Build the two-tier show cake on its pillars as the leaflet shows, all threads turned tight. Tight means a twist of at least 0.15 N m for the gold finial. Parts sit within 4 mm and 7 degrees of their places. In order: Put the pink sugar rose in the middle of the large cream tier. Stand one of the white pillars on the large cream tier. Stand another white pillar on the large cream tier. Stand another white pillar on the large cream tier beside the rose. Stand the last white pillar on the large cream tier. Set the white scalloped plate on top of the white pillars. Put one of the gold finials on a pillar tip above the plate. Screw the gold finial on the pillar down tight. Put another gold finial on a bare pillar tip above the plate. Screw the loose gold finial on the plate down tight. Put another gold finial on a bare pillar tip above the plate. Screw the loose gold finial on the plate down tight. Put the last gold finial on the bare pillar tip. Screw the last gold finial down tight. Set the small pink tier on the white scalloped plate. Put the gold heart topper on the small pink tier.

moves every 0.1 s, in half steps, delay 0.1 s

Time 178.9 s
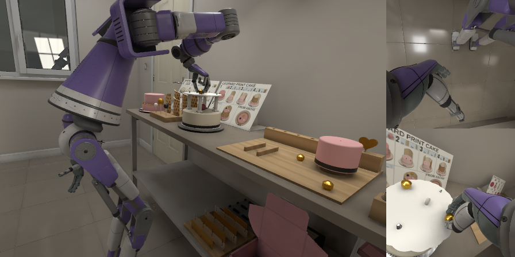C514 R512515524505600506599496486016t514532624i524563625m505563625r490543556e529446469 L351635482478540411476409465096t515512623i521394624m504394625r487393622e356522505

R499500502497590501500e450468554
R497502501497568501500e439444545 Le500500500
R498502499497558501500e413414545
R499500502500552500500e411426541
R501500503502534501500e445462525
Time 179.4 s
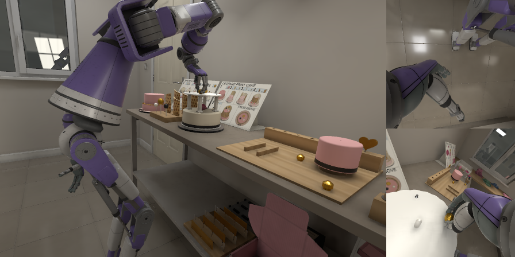C514 R512515524508600500557495418016t514532624i524563625m505563625r490543556e507428486 L351635482478540411476409465096t515512623i521394624m504394625r487393622e356522505

Rt503519494m500489496
hold
hold
R499500502498494499500t502514496i499493498m500492497
R498502499498482499500t501505499i500498499m500497499e514506492
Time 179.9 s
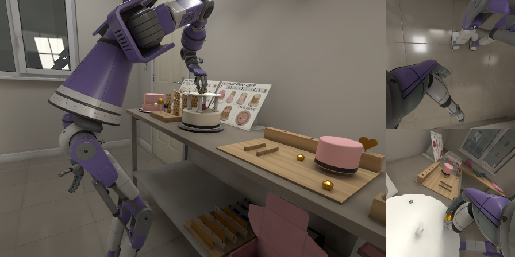C514 R512515524507600499549496413016t514531624i524563625m505563625r490543556e504426487 L351635482478540411476409465096t515512623i521394624m504394625r487393622e356522505

R499502497499444502500t500499500i500501500m500501500e547516470
R502502497501406503500i500501500e573524447
R501502498501384503500t499498500i500501500m500502500e576522434
R500500500501382503500t499498500i500502500m500503500e571522427
R500500500499382502500t499497500i500504500m500504500e574532414
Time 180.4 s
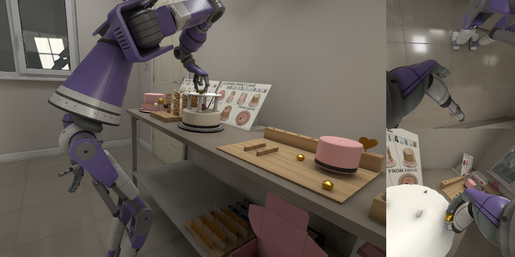C514 R512515524505600503590496456021t515529624i524565625m505565625r490543556e516430477 L351635482478540411476409465096t515512623i521394624m504394625r487393622e356522505

R501498498499386502500i500503500e570532402
R504498498500384500500t500497500r500498504
R503500499500384500500i500501500r500499505e538500389
R501502498497384501500m501501500r500499505
R501498498497388501500t501499500r500499505e519498397
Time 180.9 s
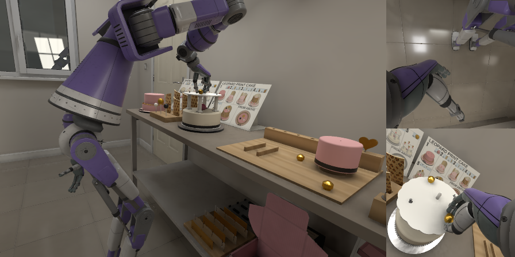C514 R512515524500600504581497559028t514525624i524568625m505569625r490542559e532435452 L351635482478540411476409465096t515512623i521394624m504394625r487393622e356522505

R504496500500402500500r500499505
R504500500500418500500r500499504e496480460
R502500501499426502500
R502498501499436502500
R503500502500448500500e497494501
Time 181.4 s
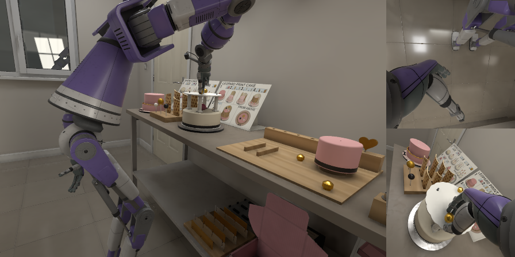C514 R512515523498600501508499600030t515525624i524569625m506569625r490541566e533431436 L351635482478540411476409465096t515512623i521394624m504394625r487393622e356522505

R504498505501452498500e518542486
R502500501501454498500e531578477
R500500500500454500500e529588480
R500500500500442500500e525604494
R500502500500422500500e518608516
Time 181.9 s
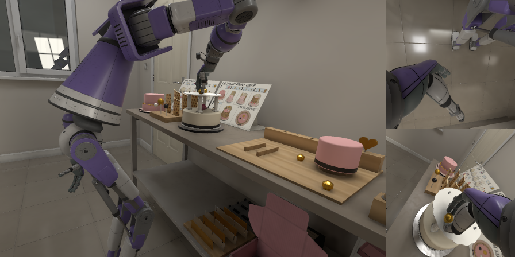C514 R512514524499600500464499593030t515525624i524569625m506570625r490540566e537442433 L351635482478540411476409465096t515512623i521394624m504394625r487393622e356522505

R501500498501406498500
R500500500501396498500
R499500502501396498500
R498500503501432498500
R499500502
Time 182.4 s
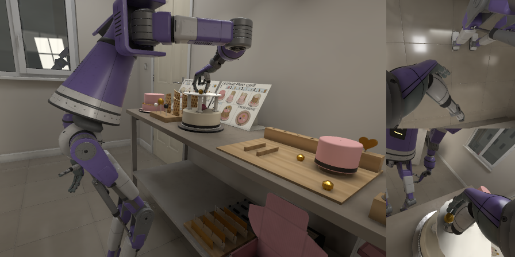C514 R512514524499600500404499530030t515524624i524569625m506570625r490540566e538462448 L351635482478540411476409466096t515512623i521394624m504394625r487393622e356522505

hold
hold
Rt500502500i500497500m500497500
R500500500500500500500t500504500i500496500m500495500
R500500500i500496500m500495500
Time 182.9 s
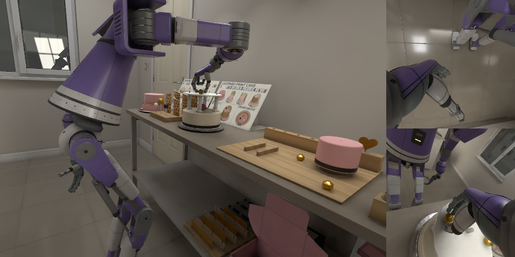C514 R512514524500600500403500526029t515525624i524568625m506569625r490540566e538462448 L351635482478540411476409465096t515512623i521394624m504394625r487393622e356522505

Rt500504500i500496500m500495500
Rt500503500i500497500
Rt500499500i499500500m500499500
Rt501516495i498493497m499492496r500500499
Rt503530488i498486495m499486493r500500497
R500500500500510500500t504536484i498483494m499483492
R500500500500552500500t504535484i498482494m499483492r500500497e508484453
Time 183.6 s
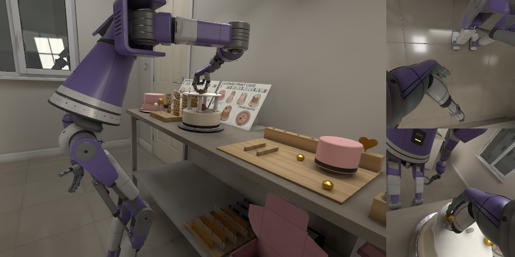C514 R512515524500600500403500526016t515531623i523563625m506562625r490541565e538462448 L351635482478540411476409465096t515512623i521394624m504394625r487393622e356522505

R501500498499592497500t504535484i497481493m499482492r500500497
R501500498500600500500t504532486i497483494m500483493e506458426
R500500500502596501500t504528488i497486495m501487494r500500497
R499500502502584501500t503520493i497490497m502492497e493438465
R497500501502578501500t502513496i497493498m502495498r500501497
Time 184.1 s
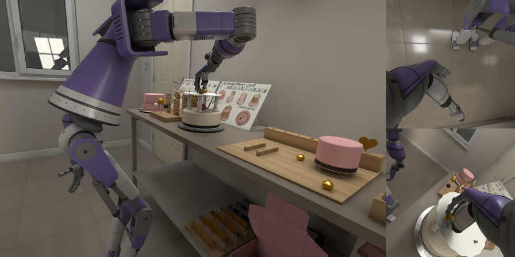C514 R512515523501600500450501586014t514532624i525562625m504560625r490541560e538450432 L351635482478540411476409465096t515512623i521394624m504394625r487393622e356522505

R498502499500570500500t502510497i498495498m501496498r500501497e492458495
R498502499497568501500t501507498i498496499m501497499e500504500
R500502500497578501500t501506499m500497499r500501499e507528504
R502502501500588500500t502510497i498494498m500495498
R499502502501596498500t503518495i498490497m500492497
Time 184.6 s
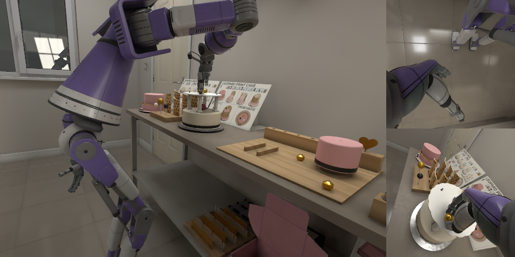C514 R512514523500600499507501600017t514530624i524563625m506562625r490542556e538447432 L351635482478540411476409465096t515512623i521394624m504394625r487393622e356522505

R499500502501606498500t503520494m500491497e494504578
R501500503500616500500t503521493i498489497m500490496r500501500
R501502503498620499500t503520493m500491496e475500616
R499502502498620499500t503518494i498491497m500492497
R499502502498622499500t503516495i499492497m500493497e458492610
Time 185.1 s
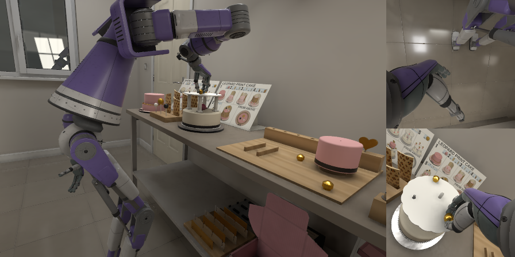C514 R512514523499600501592500540016t514531624i524562625m506561625r490543556e534449458 L351635482478540411476409465096t515512623i521394624m504394625r487393622e356522505

R500502500497618501500t503514496m500494498r500500499e450474596
R500500500496620500500t503514496i499493498e443464587
R499500502496614500500e444460571
R497500501498598499500e453468553
R498500499498584499500e460468539
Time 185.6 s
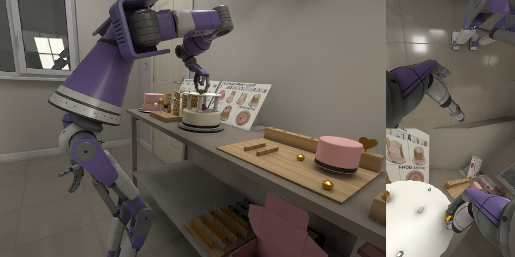C514 R512515524500600500586500449016t514530624i524562625m506562625r490543555e523442475 L350635482478540411476409465096t515512623i521394624m504394625r487393622e356522505

R498502499499568502500e446450537
R499500502499542502500e455450524
R499500502499516502500t503513496m500495498
hold
Rt503512497i498493498
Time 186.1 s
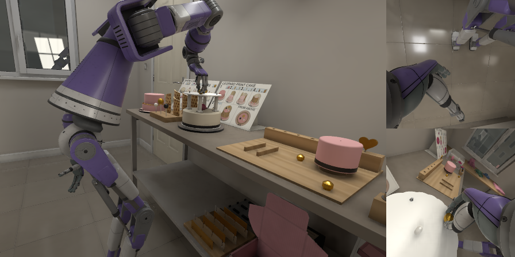C514 R512515524501600500551500414017t514530624i524563625m506562625r490543555e513433482 L350635482478540411475409465096t515512623i521394624m504394625r487393622e356522505

R498500499500498500500t502509498i499495499m500496499
R497500501500494500500t501503500i500499500m500499500
R500500500499480502500t499500500i500501500m500501500e514508490
R500502500499440502500t499499500i500501500m500501500e525510478
R500502500500402500500t499498500i500502500m500502500e533500462
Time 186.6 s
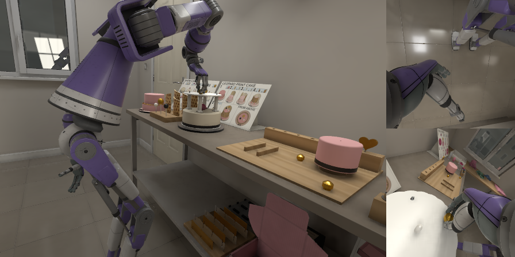C514 R512514524500600500557500418019t515529624i524564626m506562626r490543555e514433482 L351635482478540411476409465096t515512623i521394624m504394625r487393622e356522505

R500498500503388499500t500498500i500502500m500503500
R500498500500384500500t500496500i500505500m500506500r500499502e538486439
R500500500500386500500i500504500r500499505e547502428
R500502500500384500500r500499506
R500500500502386501500t501499500r500499505e542498406
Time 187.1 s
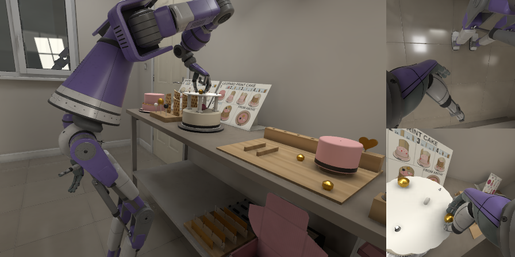C514 R512515524500600500600500503028t514525624i524569626m506569626r490542557e524432468 L351635482478540411476409466096t515512623i521394624m504394625r487393622e356522505

R501500498500382500500r500499505
R503500499500384500500i499500500r500499504e531500392
R503500499502388501500r500499503
R503498499502404501500e509496428
R503498499502420501500
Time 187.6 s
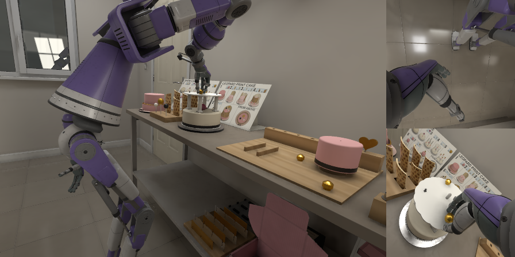C514 R511515523500600499547500589030t515524624i524569626m506570626r490541565e533433442 L351635482478540411476409466096t515512623i521394624m504394625r487393622e355522505

R502502501499426502500
R503502502499436502500
R504496505502448501500e502504497
R502498504503452499500e525556478
R501500498500452500500e536588473
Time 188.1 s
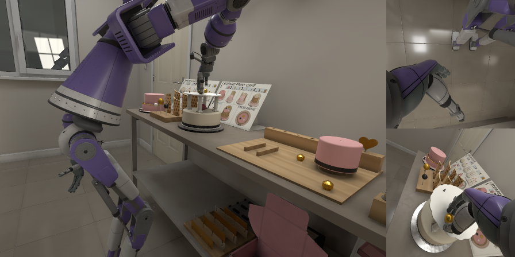C514 R512515524500600500485500599030t515524624i523569626m506570626r490540566e532429437 L351635482478540411476409466096t515512623i521394624m504394625r487393622e356522505

R501502498500448500500e532600480
R500500500500430500500e524610499
R500504500500412500500e517610522
R503500499500398500500
R500500500500390500500
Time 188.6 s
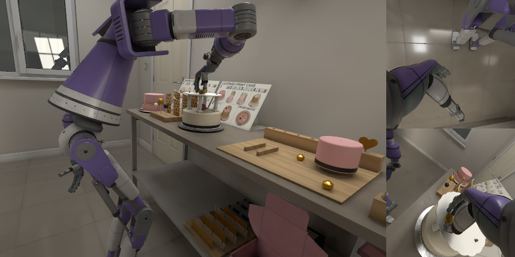C514 R512515523500600500427500568030t515524624i523569626m506570626r490540566e539459439 L351635482478540411476409465096t515512623i521394624m504394625r487393622e356522505

R497498501502412501500e490518574
R498500503500460500500
R500500500499490497500
hold
Rt500501500i500498500m500499500
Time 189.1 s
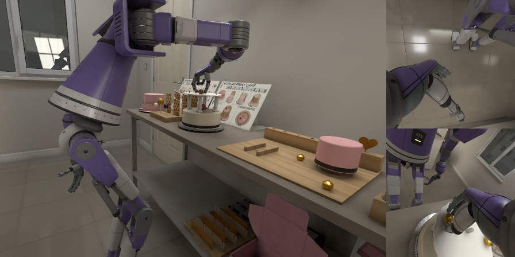C514 R512515524500600500403500526030t515524624i523569626m506570626r490540566e538461448 L351635482478540411476409465096t515512623i521394624m504394625r487393622e356522505

Rt500505500i500494500m500494500
Ri500494500
Rt500505500i500495500m500494500
Rt500504499i500497499m500497499
Rt501516495i499492497m500493496r500500498
